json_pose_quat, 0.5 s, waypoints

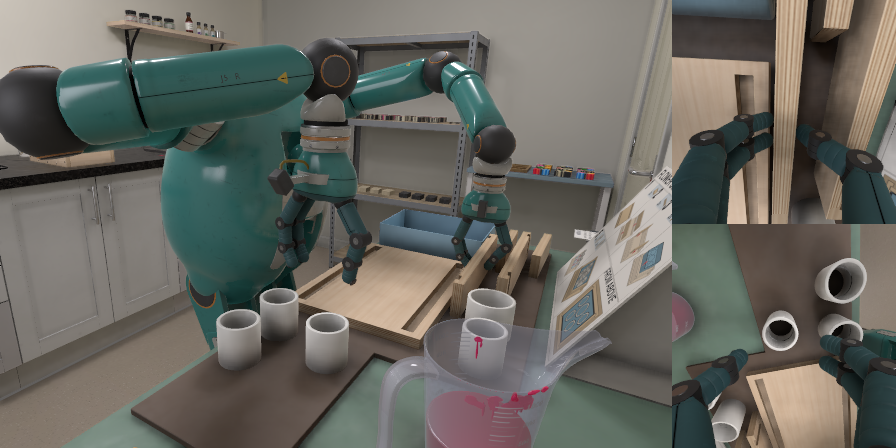R 374 -348 1010, -1 0 -100, -99 17 1, 71, tips 0 -45 145, 12 43 146, -12 43 146. L 509 51 909, 0 0 -100, 100 -2 0, 21, tips 0 20 145, 12 -18 147, -12 -18 147. Base. Camera 631 -789 1214, -46 84 -28, 87 48 3
{"right": {"position": [0.374, -0.348, 1.010], "rotation": [0.002, 0.645, -0.764, -0.004], "gripper": 0.071, "thumb": [0.000, -0.045, 0.145], "index": [0.012, 0.043, 0.146], "middle": [-0.012, 0.043, 0.146]}, "left": {"position": [0.509, 0.051, 0.909], "rotation": [0.002, -0.715, -0.699, -0.001], "gripper": 0.021, "thumb": [0.000, 0.020, 0.145], "index": [0.012, -0.018, 0.147], "middle": [-0.012, -0.018, 0.147]}, "base": [0.000, 0.000, 0.000]}

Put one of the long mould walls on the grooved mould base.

{"right": {"thumb": [0.000, -0.045, 0.146], "index": [0.012, 0.044, 0.146], "middle": [-0.012, 0.044, 0.146]}, "left": {"gripper": 0.000, "thumb": [0.000, -0.006, 0.133], "index": [0.012, 0.003, 0.138], "middle": [-0.012, 0.003, 0.138]}}
